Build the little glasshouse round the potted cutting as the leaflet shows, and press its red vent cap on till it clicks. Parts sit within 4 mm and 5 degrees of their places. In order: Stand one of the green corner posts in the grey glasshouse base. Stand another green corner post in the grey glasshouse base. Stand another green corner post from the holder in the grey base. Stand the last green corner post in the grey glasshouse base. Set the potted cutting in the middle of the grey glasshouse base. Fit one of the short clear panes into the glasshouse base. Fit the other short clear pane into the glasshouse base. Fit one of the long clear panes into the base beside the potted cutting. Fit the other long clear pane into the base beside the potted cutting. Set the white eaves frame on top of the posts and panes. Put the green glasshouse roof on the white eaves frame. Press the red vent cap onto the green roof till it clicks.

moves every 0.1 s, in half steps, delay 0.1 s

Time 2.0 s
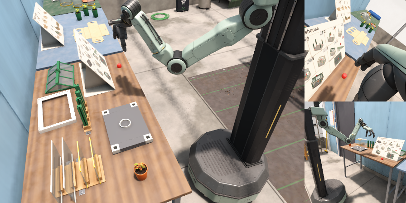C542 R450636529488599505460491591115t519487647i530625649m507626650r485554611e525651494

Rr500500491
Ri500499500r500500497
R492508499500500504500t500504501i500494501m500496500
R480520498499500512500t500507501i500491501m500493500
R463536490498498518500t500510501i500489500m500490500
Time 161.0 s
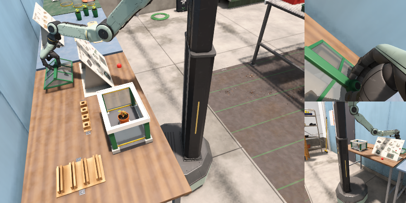C542 R332684556511598514405514473024t520532649i531575650m508576650r487551568e435619534

R502448500e500458500
R502446500e500456500
R502450500e498456500
R500456500e498456500
R500462500e498458500
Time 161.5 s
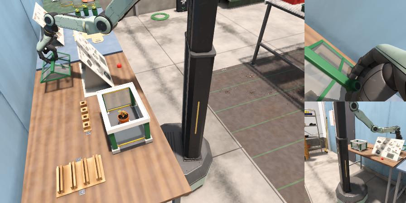C542 R332671556510598514405514473024t520532649i531575650m508576650r486551567e435608534

R500468500e498458500
Re498472500
hold
hold
hold
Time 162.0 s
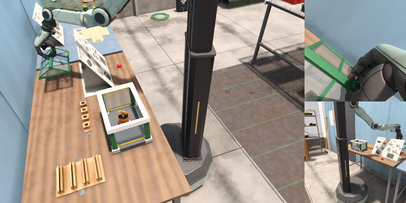C542 R332665556511598514405514473024t520532649i531575650m508576650r486551567e435600534

hold
R508484483500496500500
R512474462500492500500
R521472438500490500500
R526474419500486498500
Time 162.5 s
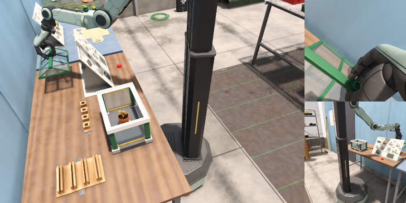C542 R333662552510598514405514471024t519532649i531575650m508576650r486551567e437602532

R532478406500484498500
R536478402500482498500
R542478401500482498500
R544478400498484498500
R546480402498486498500
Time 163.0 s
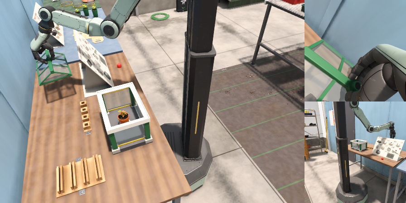C542 R343655524508598516412514455024t519532649i531575650m508576650r486551567e448613519

R548480404500486498500
R552480405500488498500
R555480409497490496500
R560480412497492496500
R564482414500494498500
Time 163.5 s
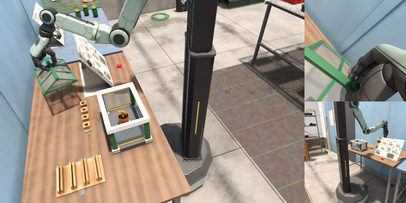C542 R356651501507598516417514446024t519532649i531575650m508576650r486551567e456618511

R566482415500496498500
R571482419
R575484422
R578486426500502498500
R580486429498504498500
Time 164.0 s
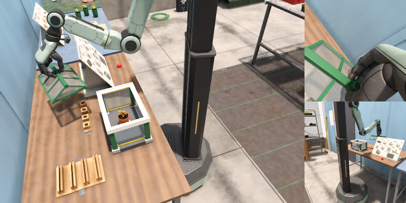C542 R375646478507598516419515444024t519532649i531575650m508576650r486551567e468624504

R585488435498506498500
R588490438500506498500
R590490442500508498500
R591492446500510498500
R594494449499510496500
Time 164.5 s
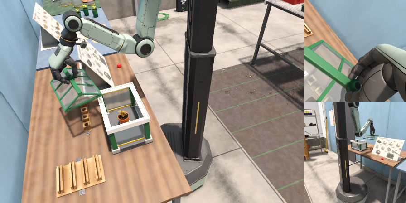C542 R399643459508599515416515449024t519532649i531575650m508576650r486551567e483628501

R598496455499510496500
R599498459500512498500
R600500463500512498500
R600502467500512498500
R597504471500512498500
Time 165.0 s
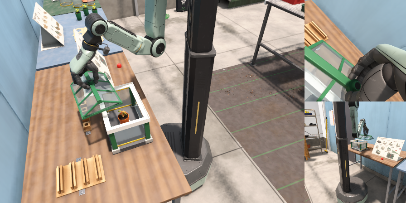C542 R427642447510598514411515458024t519532649i531575650m508576650r486551567e497630504

R591508476500510498500
R578510482499508496500
R563510486499506496500
R545508489500504498500
R532510495500504498500
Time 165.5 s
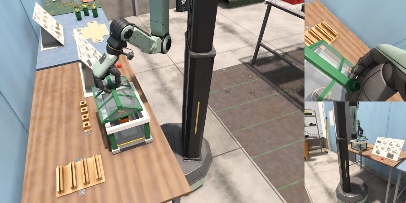C542 R450645441512598513407515466024t519532649i531575650m508576650r486551567e504631511

R516506498
hold
hold
hold
R500508500
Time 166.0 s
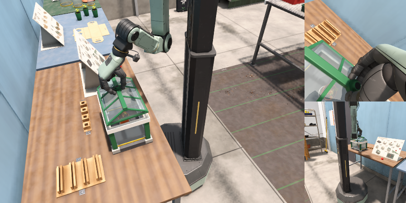C542 R454646440513598513407516468024t519532649i531575650m508576650r486551567e505631512

R498516500
R498514500
R500510500
R500510500
R500508500
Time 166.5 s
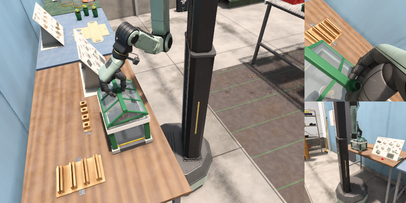C542 R454649440513598513407516468024t519532649i531575650m508576650r486551567e506631514

R496504503
R493502505
R496504503501500504500
R502508500501500508500
R506510499501500508500
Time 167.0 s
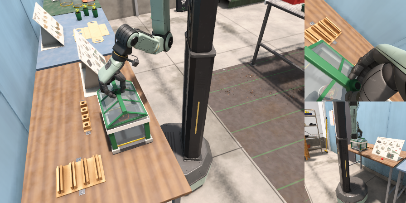C542 R453652441512598513406515468024t519532649i531575650m508576650r486551567e507631515

R506508499501500506500
R506504499
R504502497
hold
R502500500
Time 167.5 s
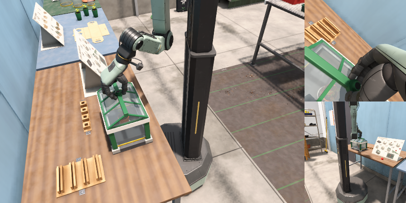C542 R454654440507599514406511468024t519532649i531574650m508575650r486551567e507630517

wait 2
R500502500t502516496i499492498m499492497
Rt501506499i500497499m500497499
Rt500499500i500501500m500501500
hold
Ri499501500m500501500
Rt500499500i500501500m500501500
Rt500498500i500503500m500503500
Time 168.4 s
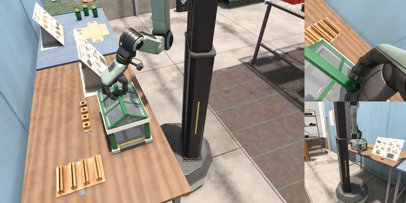C542 R454654440508599514406512468029t519530649i531577650m508578650r486551567e507630518

Rt500494500i500509500m500509500r500499503
Rt500491500i500512500m500511500r500499506
Rt500491500i500511500m500510500r501499506
Rt500496500r501499507
Rr500499506
Rt500501500r500499505
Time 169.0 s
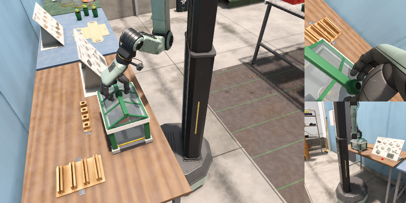C542 R454654440508599514406512468051t519520649i531590650m508590650r487550574e507630518

Rr500499503
hold
hold
R500480500
R498462502
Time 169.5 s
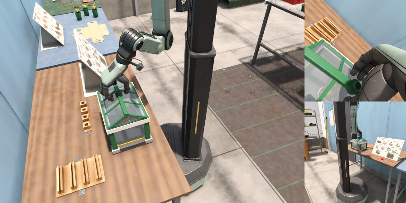C542 R454653440508599514406512468050t519521649i531591650m508591650r487548580e507630518

R486452512500502498500
R470452527497504496500
R456466541495504495500
R450486554495504493500
R450494560495506491500
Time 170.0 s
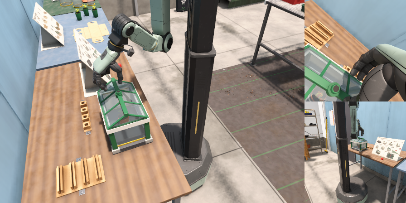C542 R447643447511599510406514470050t519521649i531591650m508591650r487548580e506631513

R455496563495506493500
R459500563497504492500
R463502564497504492500
R468502568497504492500
R470504571495506495500
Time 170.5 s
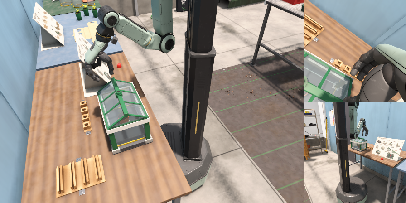C542 R435642466521598504406522474050t519521649i531591650m508591650r487548580e509631513

R475508575495506495500
R479510578497506494500
R482512580497506494500
R486514583497506494500
R489516585499508496500
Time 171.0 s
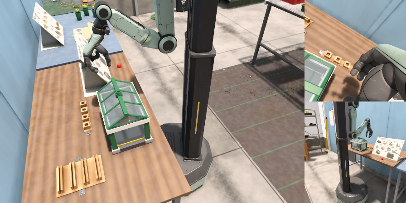C542 R430645486527596498406525477050t519521649i531591650m508591650r487548580e511630512

R492518584500508498500
R497520585498508498500
R499522587498508498500
R499524589500508500500
R501528589500510502500
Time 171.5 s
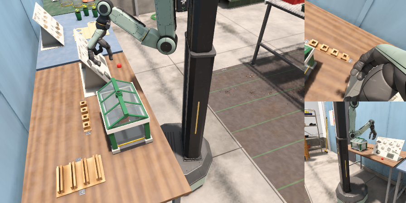C542 R429650510528596492405527483050t519521649i531591650m508591650r487548580e513630509

R506530590498510502500
R508532594501510504500
R509536598501512506500
R509540598501512506500
R509542598501512508500
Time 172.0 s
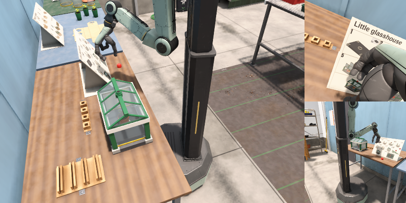C542 R430659536523596487403523493050t519521649i531591650m508591650r487548580e512630506

R509544600499512508500
R509546598500512510500
R508550596501514510500
R506554594501514510500
R504556592500512512500
